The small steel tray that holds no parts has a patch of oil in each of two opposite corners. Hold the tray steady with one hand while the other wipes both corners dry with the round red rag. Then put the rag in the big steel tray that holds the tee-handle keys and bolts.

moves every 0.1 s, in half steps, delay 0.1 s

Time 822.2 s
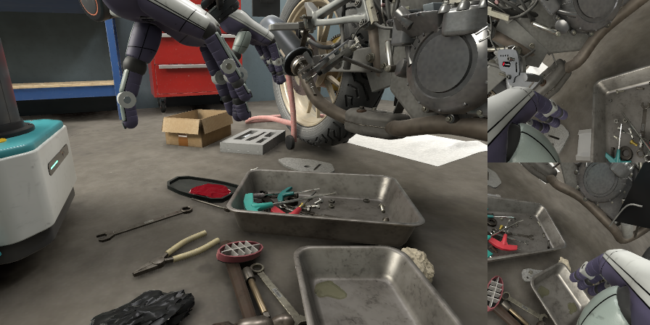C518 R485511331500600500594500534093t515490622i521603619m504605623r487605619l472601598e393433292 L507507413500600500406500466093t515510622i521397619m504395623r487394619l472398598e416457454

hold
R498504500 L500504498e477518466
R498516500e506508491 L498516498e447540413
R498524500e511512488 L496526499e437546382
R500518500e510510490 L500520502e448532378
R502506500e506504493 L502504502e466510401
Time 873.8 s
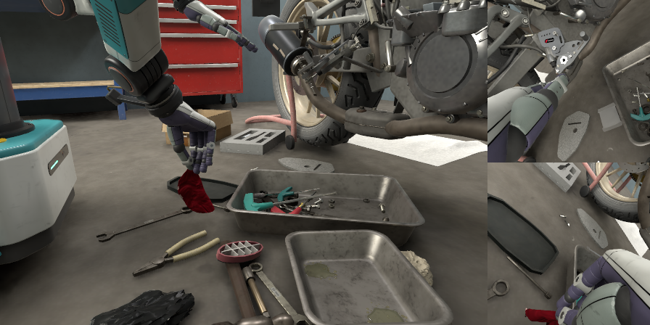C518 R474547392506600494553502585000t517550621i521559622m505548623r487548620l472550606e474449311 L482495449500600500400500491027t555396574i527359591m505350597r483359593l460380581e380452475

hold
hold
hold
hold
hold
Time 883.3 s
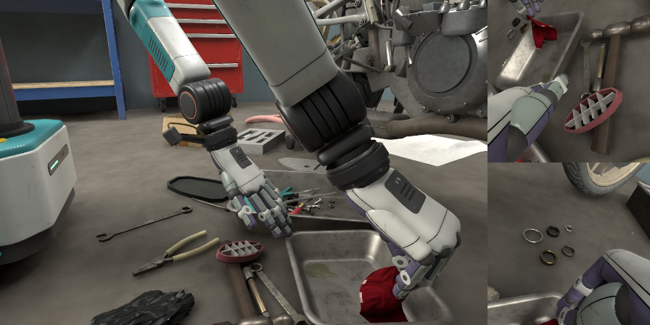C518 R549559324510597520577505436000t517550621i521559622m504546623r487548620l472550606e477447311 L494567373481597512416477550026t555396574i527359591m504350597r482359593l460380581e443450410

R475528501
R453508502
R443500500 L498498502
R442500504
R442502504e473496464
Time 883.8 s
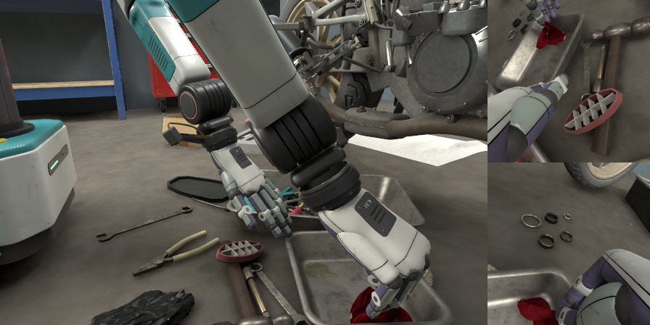C518 R539564324510597520577505436000t517550621i521559622m504546623r487548620l472550606e473450312 L494567373481598511416478550026t555396574i527359591m504351597r482359593l460380581e443450409

R448502503 Le500500500
R479492504
R515476507 Lm501502502
R551462509
R570460515
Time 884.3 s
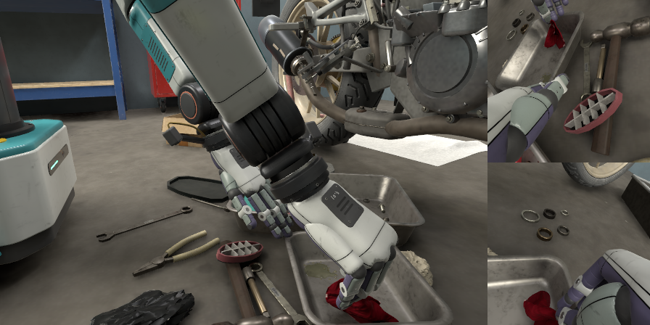C518 R534561325510597520577505436000t517550621i521559622m504546623r487548620l472550606e469449304 L494567373481598511416478550026t555396574i527359591m504350597r482359593l460380581e443450410

R576480516
R568508515
R541532509
R512544503
R479540504
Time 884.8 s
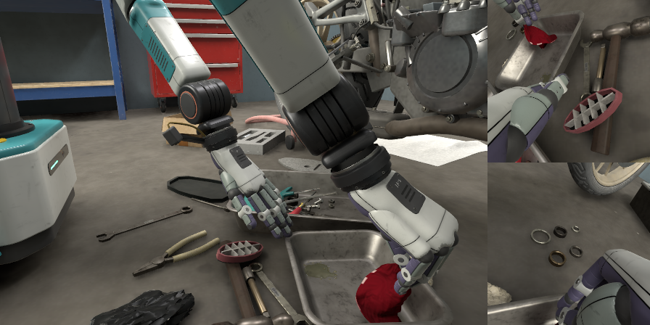C518 R550562328510597520577506436000t517550621i521559622m504546623r487548620l472550606e478449317 L494567373481597511416478550026t555396574i527359591m504350597r482359593l460380581e443450410

R454530506
R444524504
R443518508e473508474
R443510506
R443502506
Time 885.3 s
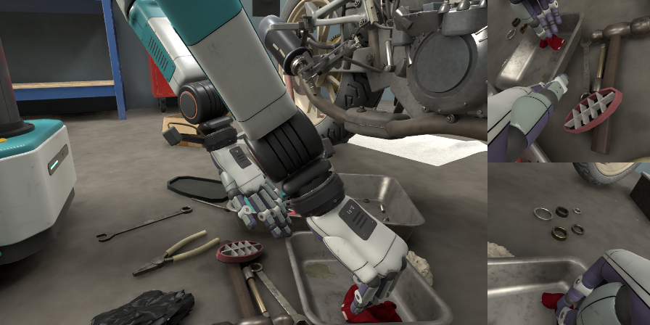C518 R538569330510597520577505436000t517550621i521559622m504546623r487548620l472550606e473454321 L494567373481597512416478550027t555396574i527359591m504350597r482359593l460380581e443450409

R460480514502496502500
R481456522502490502500
R487440532501484504500
R483438541501482506500e511464441
R478450557501482506500e513474466 Lm500503504
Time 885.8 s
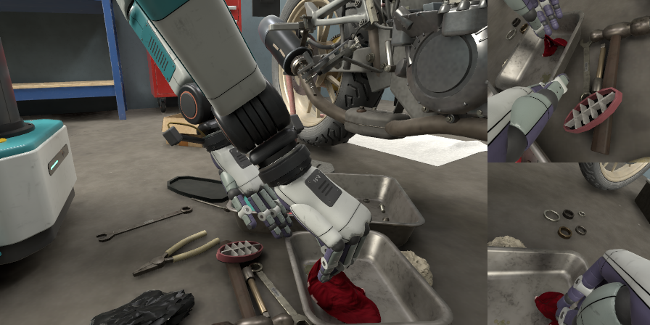C518 R529560336506598521582507443000t517550621i521559622m504546623r487548620l472550606e468449305 L494567373481597512416478550027t555396574i527359591m505350597r482359593l460380581e443450409

R473472568501482506500e508492493
R474488566501482504500e505502507
R478494555501486504500 Lm500502503
R487496534500492502500
Lm500503503
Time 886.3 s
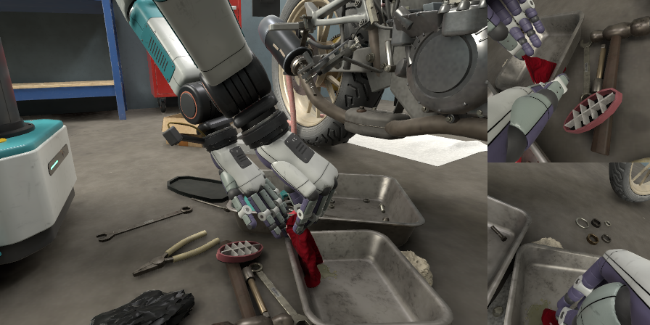C518 R522554352499598522589511455000t517550621i521559622m504546623r487548620l472550606e471447303 L494567373481597511416478550027t555396574i527359591m504350597r482359593l460380581e443451410

hold
R500500500502500500500 Lm501504504
Lm501502502
hold
hold
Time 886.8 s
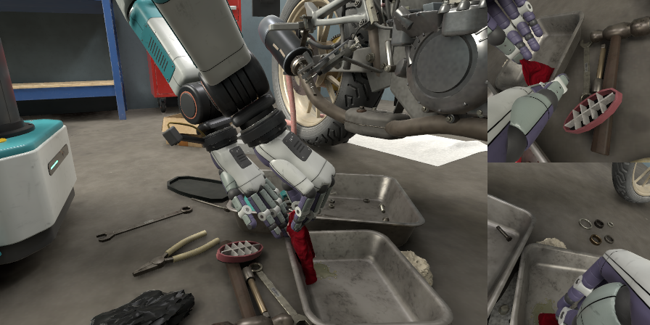C518 R522554353499598522589511456000t517550621i521559622m504546623r487548620l472550606e470447303 L494567373481597511416478550026t555396574i527359591m504350597r482359593l460380581e443451410

hold
hold
Lm500502503
hold
hold
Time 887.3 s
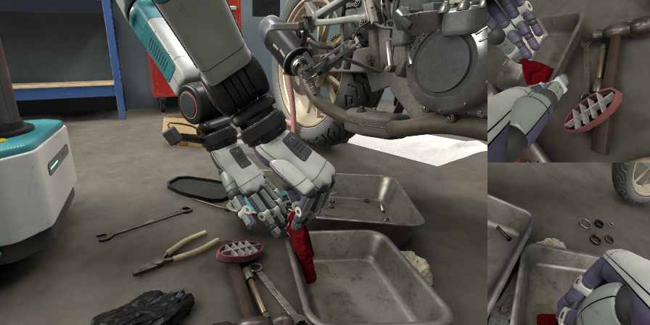C518 R522554353499598522589511456000t517550621i521559622m504546623r487548620l472550606e470447303 L494567373481597512416478550027t555396574i527359591m504350597r482359593l460380581e443451410

hold
Lm501503503
hold
hold
hold
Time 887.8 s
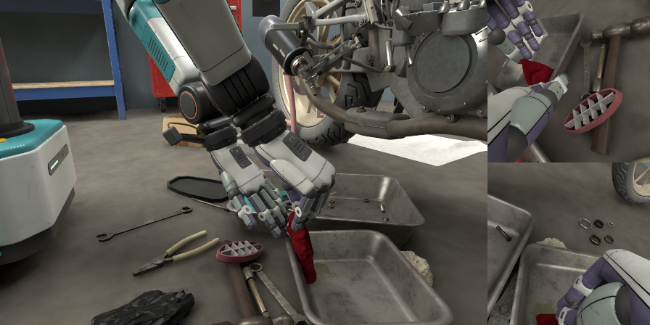C518 R522554353499598522589511456000t517550621i521559622m504546623r487548620l472550606e470447303 L494567373481597511416478550026t555396574i527359591m504350597r482359593l460380581e443451410

hold
hold
Lm500502503
hold
hold
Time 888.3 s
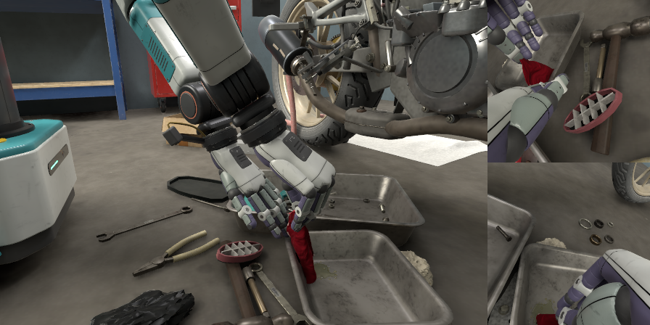C518 R522554353499598522589511456000t517550621i521559622m504546623r487548620l472550606e470447303 L494567373481597511416478550027t555396574i527359591m504350597r482359593l460380581e443451410

Lm501501501
Lm501502502
Lm501501502
Lm500502503
hold
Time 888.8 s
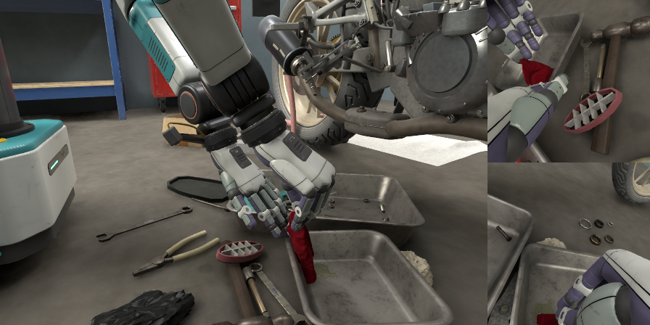C518 R522554353499598522589511456000t517550621i521559622m504546623r487548620l472550606e470447303 L494567373481597511416478550027t555396574i527359591m505350597r482359593l460380581e443451410

Lm500504504
Lm500504505
Lm501503503
Lm501502501
Lm501501500
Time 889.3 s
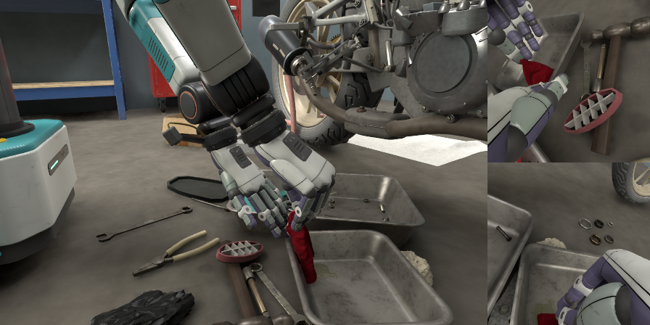C518 R522554353499598522589511456000t517550621i521559622m504546623r487548620l472550606e470447303 L494567373481598511416478550026t555396574i527359591m504350597r482359593l460380581e443451410

hold
hold
Lm500501500
Lm500502502
hold
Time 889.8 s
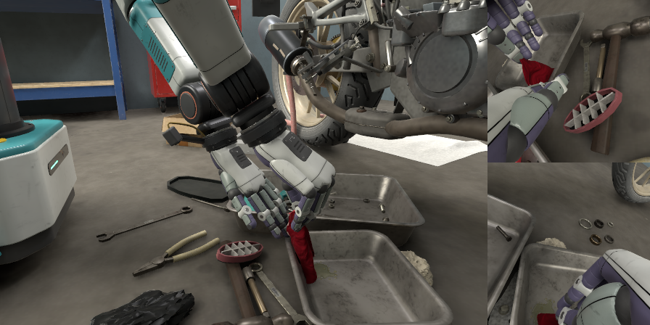C518 R522554353499598522589511456000t517550621i521559622m504546623r487548620l472550606e470447303 L494567373481597511416478550027t555396574i527359591m504350596r482359593l460380581e443451410

Lm500502501
Lm500503502
hold
Lm501503502
Lm501503503
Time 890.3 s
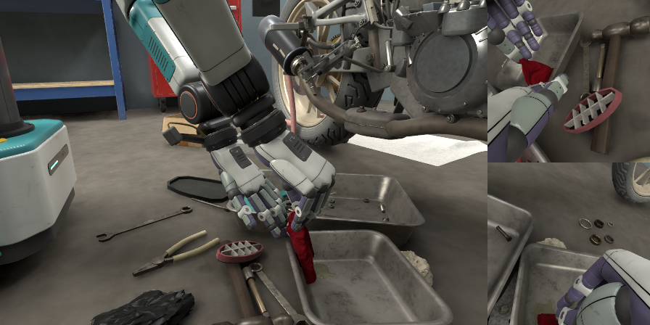C518 R522554353499598522589511456000t517550621i521559622m504546623r487548620l472550606e470447303 L494567373481597512416477550026t555396574i527359591m504351596r482359593l460380581e443451410

hold
hold
hold
Lm500503504
Lm500502503
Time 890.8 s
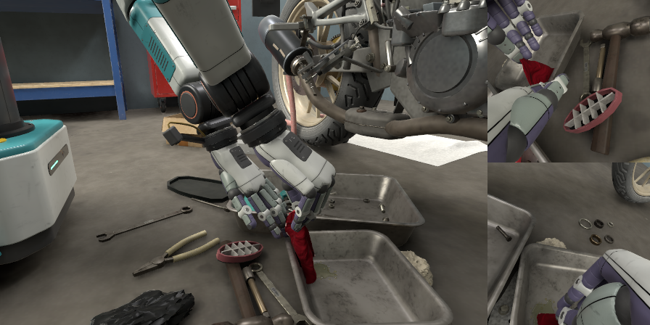C518 R522554353499598522589511456000t517550621i521559622m504546623r487548620l472550606e470447303 L494567373481597512416477550026t555396574i527359591m505351597r482359593l460380581e443451410

Lm500503504
hold
Lm500502503
Lm500502503
Lm499503504
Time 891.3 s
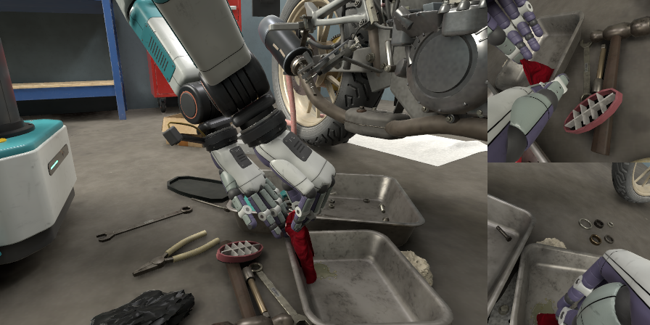C518 R522554353499598522589511456000t517550621i521559622m504546623r487548620l472550606e470447303 L494567373481597511416478550026t555396574i527359591m505351598r482359593l460380581e443451410

Lm499502503
hold
Lm500501501
hold
Lm500501501
